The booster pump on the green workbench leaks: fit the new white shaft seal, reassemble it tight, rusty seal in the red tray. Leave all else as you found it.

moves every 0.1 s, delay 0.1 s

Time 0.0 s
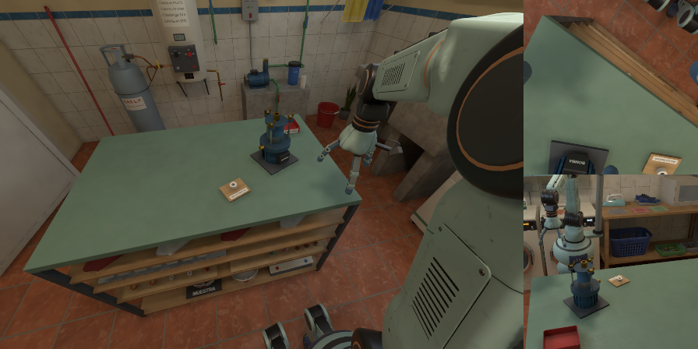C546 R564604356500600501406500465142t500418647i571541647m429541647e547515273

hold
R500498500
R500493500e500493500
R500486500e501485500
R500480501e501480500
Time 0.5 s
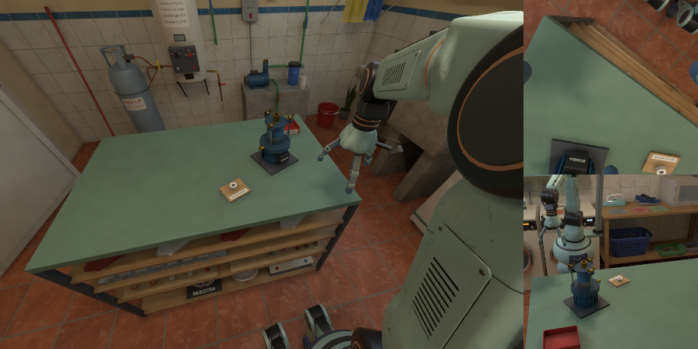C546 R564603356500600501406500465142t500418647i571541647m429541647e547516273

R500475501e500479499
R500473501e500479498
R500477500e500479499
R499480500e500478500
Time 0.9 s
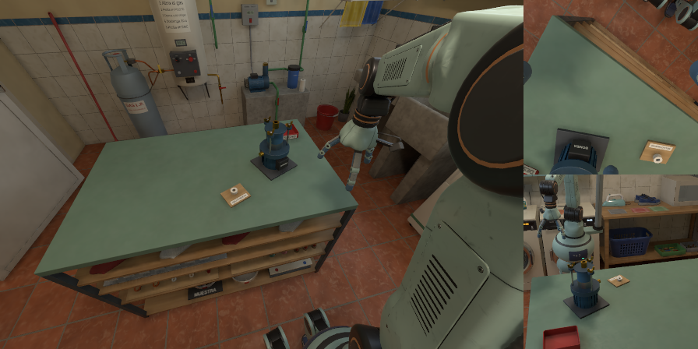C546 R564601357500600501406500465142t500418647i571541647m429541647e547516274

R499479501e500477500
R500478501e501477500
R500479501501500500500e501476500
R500479501e501476500
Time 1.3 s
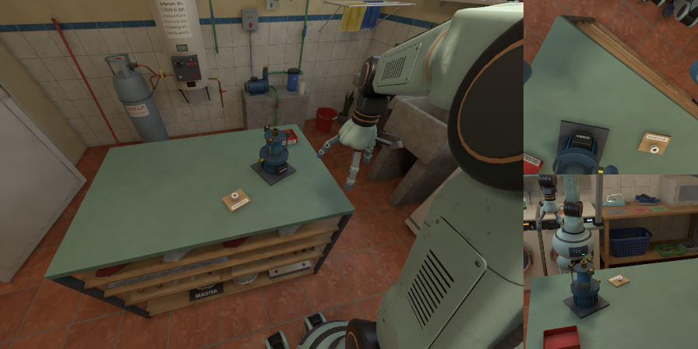C546 R564601357500600501406500465142t500418647i571541647m429541647e547516274

R500479500e501475501
R500481500e501475502
R500483500e502475503
R500490499499500500500e502478504
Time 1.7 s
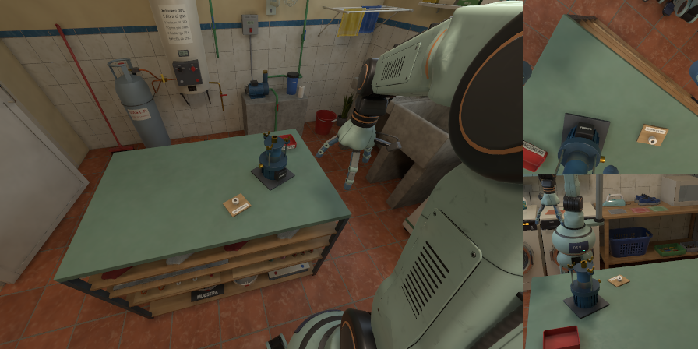C546 R563602358500600502406500465142t500418647i571541647m429541647e547515275

R501497498e501488503
R501502498
hold
hold
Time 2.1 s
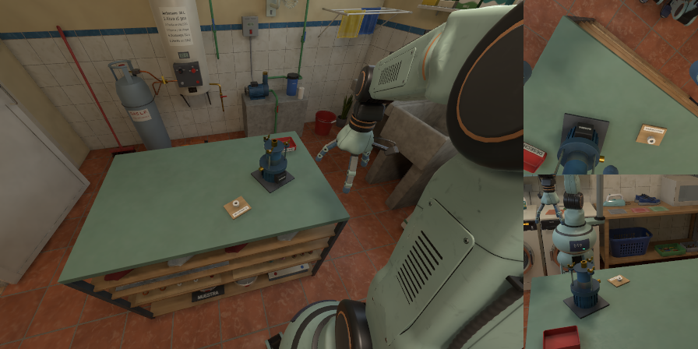C547 R564605357500600500406500465142t500418647i571541647m429541647e548513276

hold
hold
B507499496
B521497488
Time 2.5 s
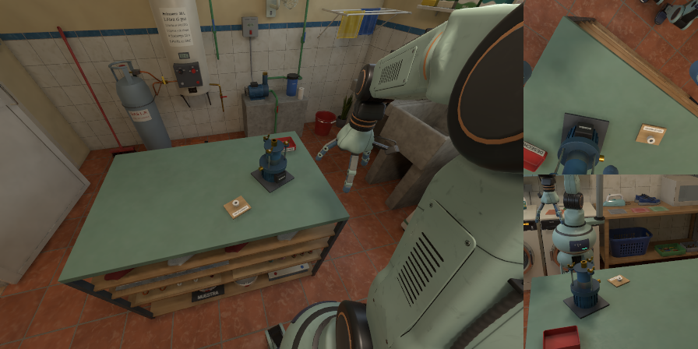C546 R563605358500600501406500465142t500418647i571541647m429541647e548513276

B536494479
B546491473
B551490470
B548491472
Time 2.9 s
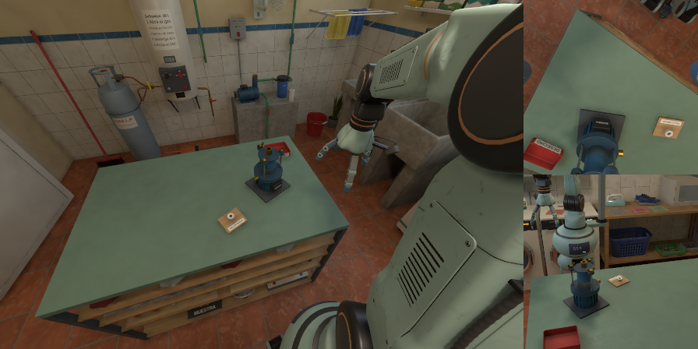C546 R564604358500600501406500465142t500418647i571541647m429541647e549513273

B537494478
B522496487
hold
hold
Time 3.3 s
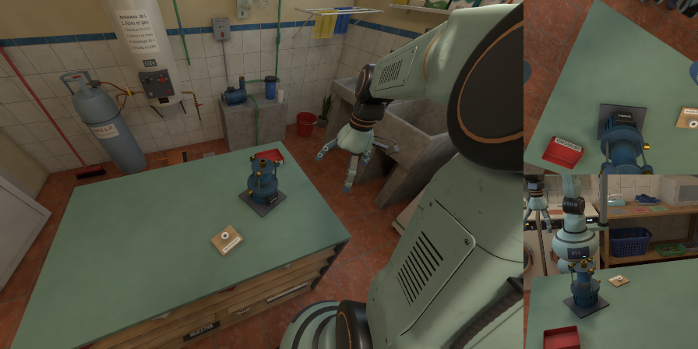C547 R564605357500600500406500465142t500418647i571541647m429541647e548513274

hold
hold
hold
hold
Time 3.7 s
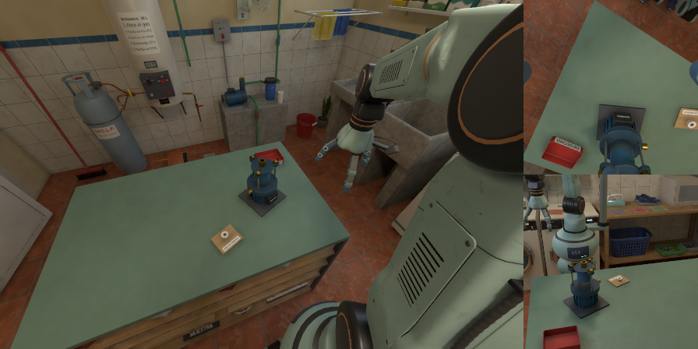C546 R563604358500600501406500465142t500418647i571541647m429541647e548513276

hold
hold
hold
hold
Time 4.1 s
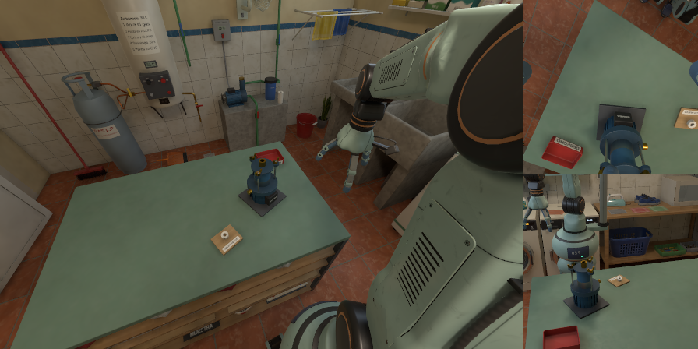C546 R563604358500600501406500465142t500418647i571541647m429541647e548513276

R491496505500495500500
R479493510500489500500
R463493519500481500500
R451495526500474500500
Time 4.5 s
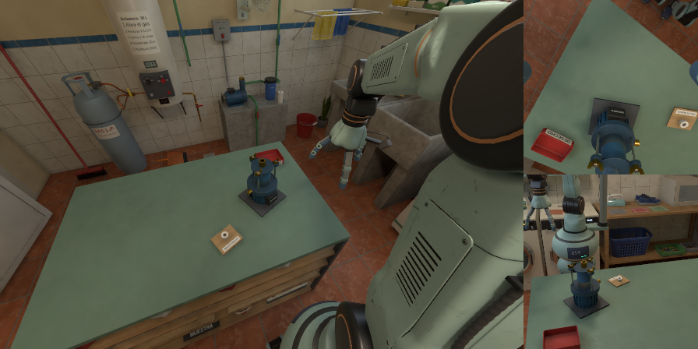C546 R557603361500600501411500455142t500418647i571541647m429541647e547513277

R443497530500470500500
R442499530500469500500
R442502530500469501500
R442504531500469501500
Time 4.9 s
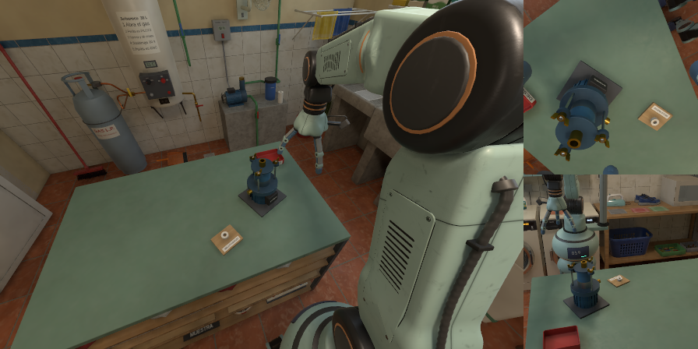C546 R533601373501600500439501420142t500418647i571541647m429541647e542517287

R442508530500469501500
R443513530500469501500
R445520528500471501500
R450527526501474501500
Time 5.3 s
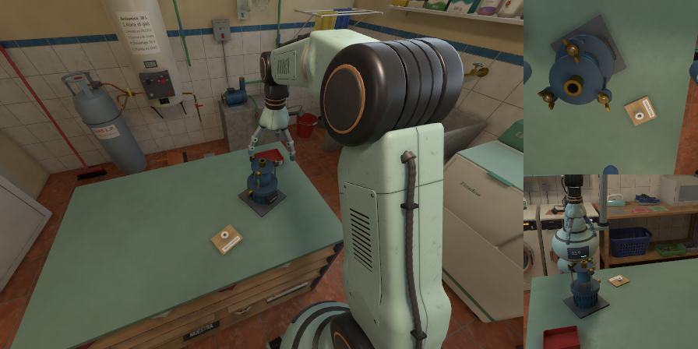C546 R508606386501600499481500402142t500418647i571541647m429541647e533525302

R460534521501479501500
R473538515500485501500
R485538508500491501500
R494532503
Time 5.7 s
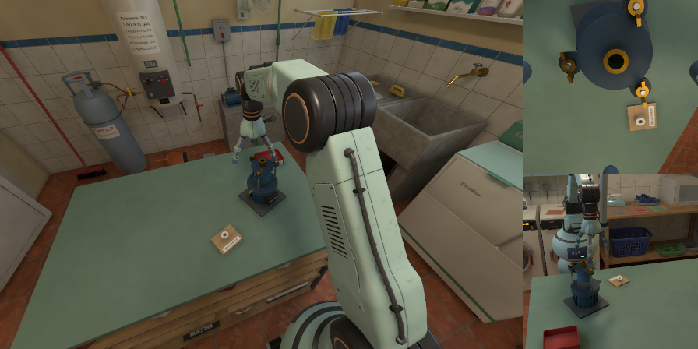C546 R492621394501600499510499400142t500418647i571541647m429541647e523537315

R499518501
R500506500
R500501500501500500500
hold
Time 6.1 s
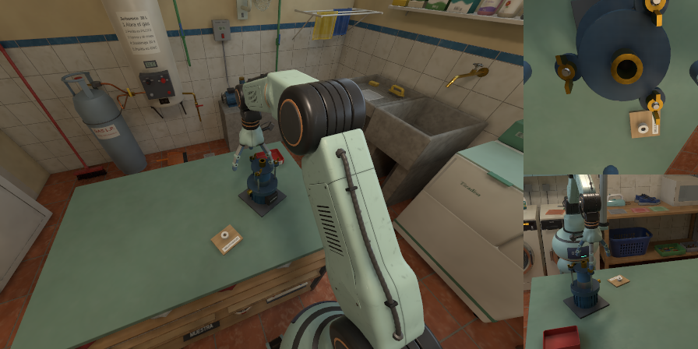C546 R491628395500600500511500401142t500418647i571541647m429541647e522540317

hold
R498505493
R496510488
R496515490
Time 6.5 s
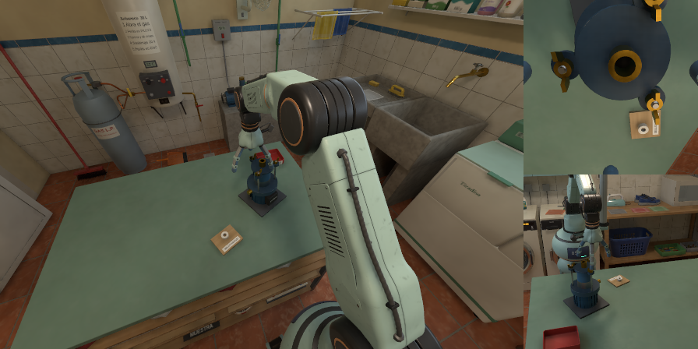C546 R491629393500600500511500401142t500418647i571541647m429541647e522539316

R498518495
R498513492
R497504486
R501499483
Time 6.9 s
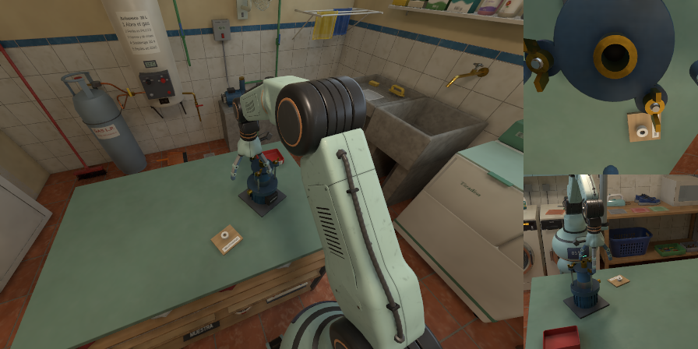C546 R490635389500600500511500401142t500418647i571541647m429541647e521539315

R507499484
R513500489
R516500495
R518500503t500503501
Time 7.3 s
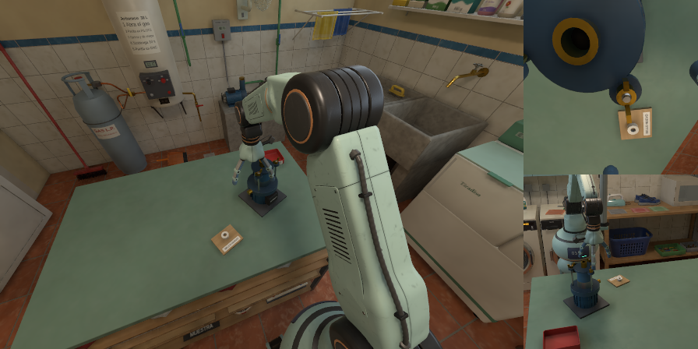C546 R493635384500600501512501401142t500417646i571541647m429541647e523534311

R516500510
R510500515
R502500518
R494500518t500497499
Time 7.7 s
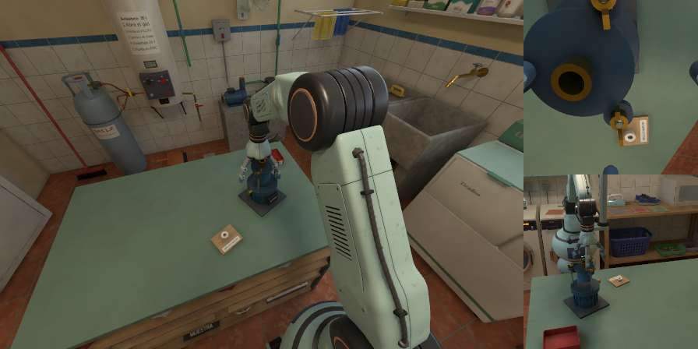C546 R498635388500600500512500401142t500422648i571541647m429541647e525535313

R487500514t500494498
R482500507t500493498
R481500498t500494498
R483500490
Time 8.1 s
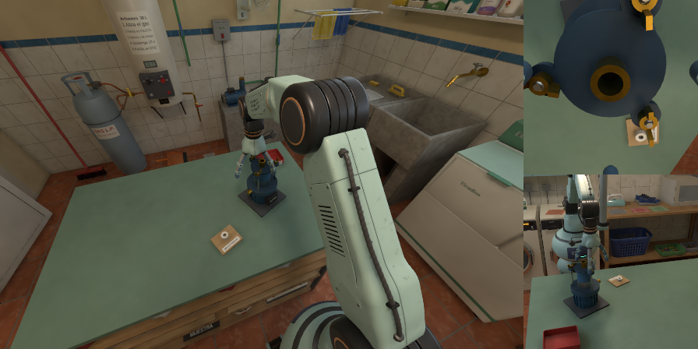C546 R493635392500600500511500401142t500417646i571541647m429541647e522539316

R488500484
R497500482
R505500482t500503501
R511500486t500505502
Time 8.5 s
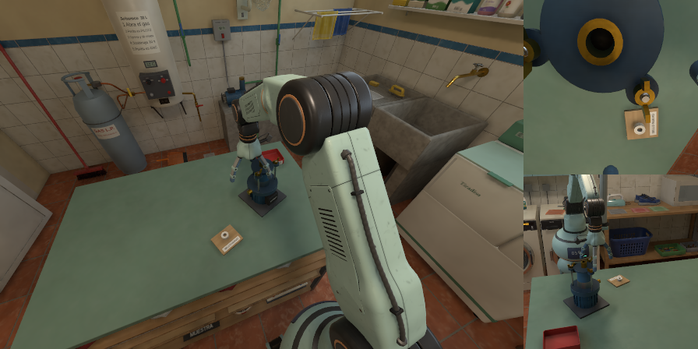C546 R490635386500600501511500401142t500412644i571541647m429541647e521537313

R516500492t500506503
R519499502t500506503
R518500509
R511500515t500502500
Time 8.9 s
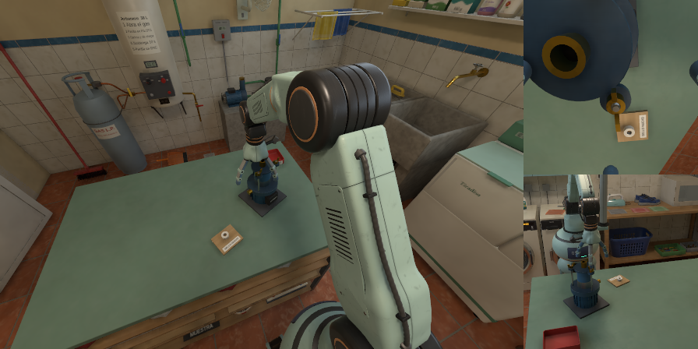C546 R496635384500600500512500401142t500419648i571541647m429541647e524533311

R503500518
R495500518t500497498
R489500515t500494498
R484500509t500492498
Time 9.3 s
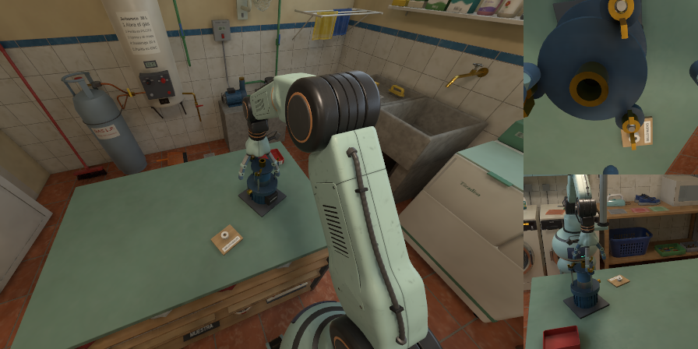C546 R497635391500600500511500401142t500424648i571541647m429541647e524537315

R480500501t500493498
R482500492t500495498
R486500485
R495500482t500501500
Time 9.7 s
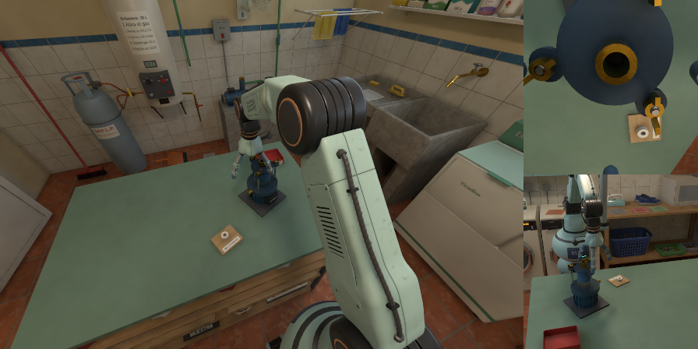C546 R490635390500600500511500401142t500414645i571541647m429541647e521539316

R503500482t500503501
R510500485t500505502
R516500490t500506503
R519500499t500506503
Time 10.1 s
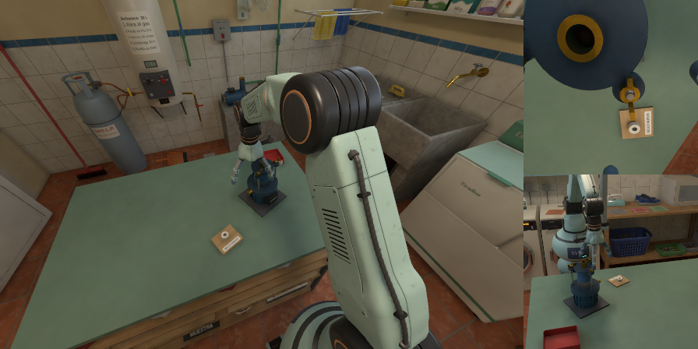C546 R492635384500600501512501401142t500414645i571541647m429541647e522534311

R518500507
R513500514
R506500518
R497500519t500497499
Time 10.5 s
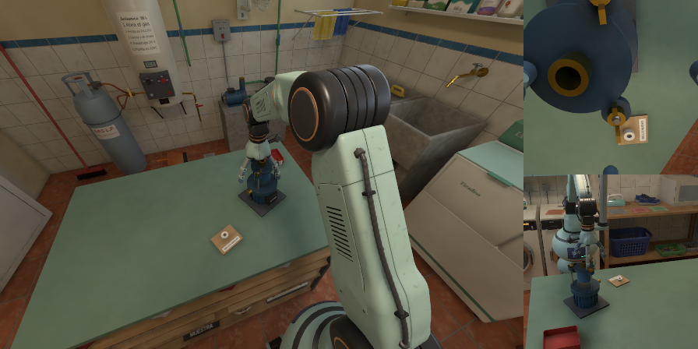C546 R498635387500600500512500401142t500422648i571541647m429541647e525534312

R490500516t500495498
R484500510t500494497
R481500502t500494497
R481500494t500495498
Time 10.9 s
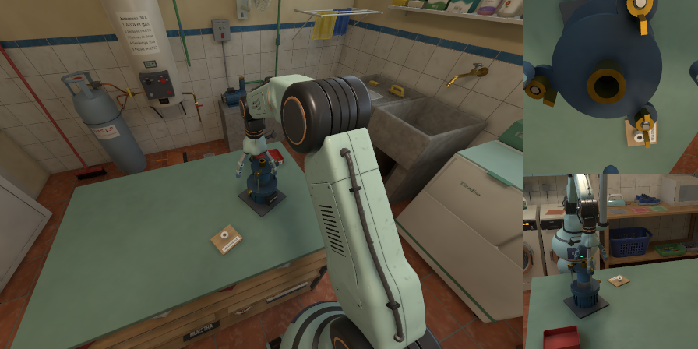C546 R494635392500600500511500401142t500419647i571541647m429541647e523539316

R485500487
R493500482
R501499481t500503501
R509499484t500504502
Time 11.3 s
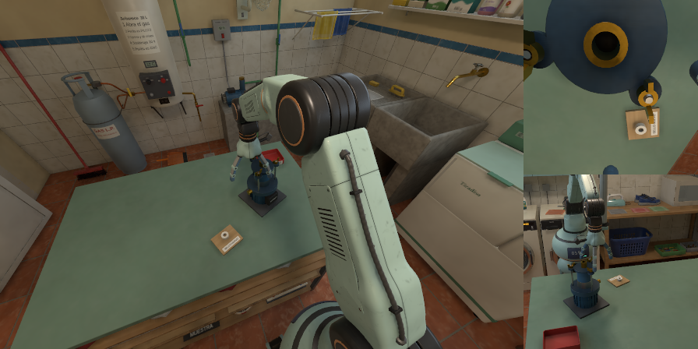C546 R489635387500600500511500401142t500413644i571541647m429541647e521537313

R514500490t500505502
R517500498
R515500504
R507499501
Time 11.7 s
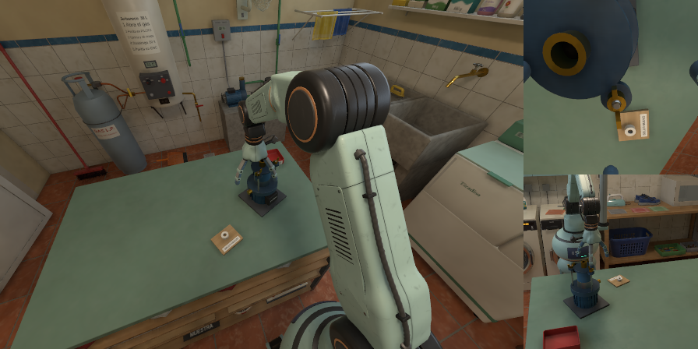C546 R495634384500600500511500401142t500418646i571541647m429541647e524533310

R497498496
R495492496
R498487498
R500484500
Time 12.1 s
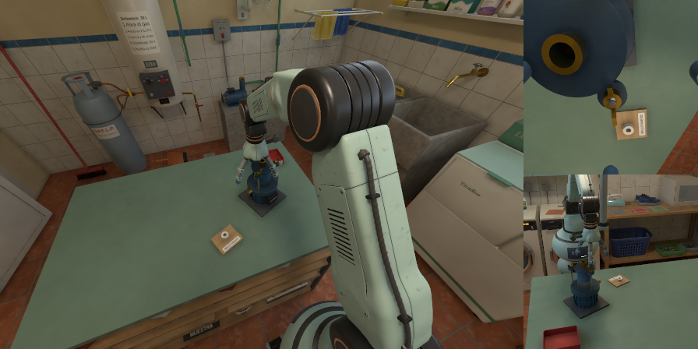C546 R495632383500600500511500401142t500418646i571541647m429541647e525532309

R500483501
R500489500
hold
hold
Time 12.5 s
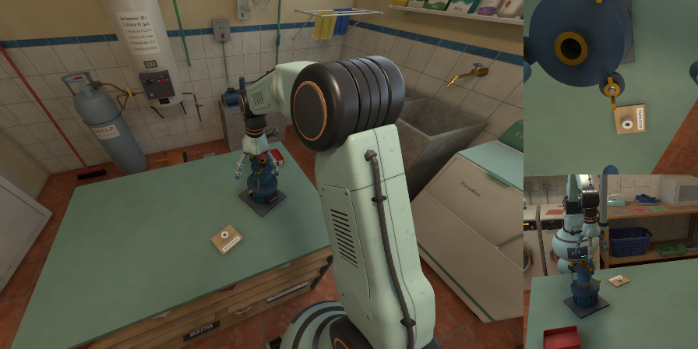C546 R495626383500600500511500401142t500418646i571541647m429541647e525531307

hold
R504492500500507500500
R508486499500516500500
R516487498500529500500
R523493498500541500500
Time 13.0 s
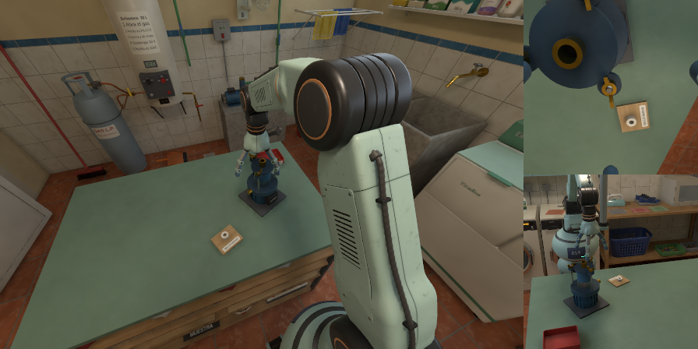C546 R497623383500600500500500400142t500418646i571541647m429541647e526529306

R524499498500544500500
R520505497500538500500
R514510498500526500500
R506513500500512500500
